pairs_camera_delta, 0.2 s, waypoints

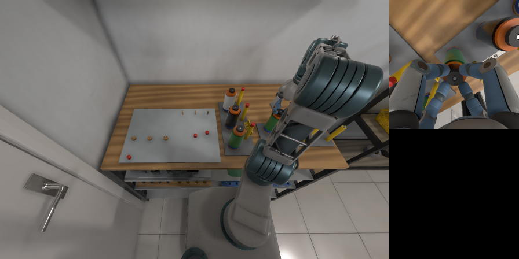R 393 -86 698, 0 57 82, 14 81 -57, 30, tips 0 -24 157, 26 0 157, 0 25 158, -23 0 157. Base. Head 2 55. Camera 686, 0 -57 -82

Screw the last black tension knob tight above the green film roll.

position x=-3 y=-7 z=-11 rotation rx=+0.0 ry=-0.7 rz=-1.0 grip=+10 thumb thumb_x=+0 thumb_y=-7 thumb_z=+0 index index_x=+5 index_y=+0 index_z=+0 middle middle_x=+0 middle_y=+5 middle_z=+0 ring ring_x=-7 ring_y=+0 ring_z=+0 | base forward=+0 left=+0 turn_left=+0.0
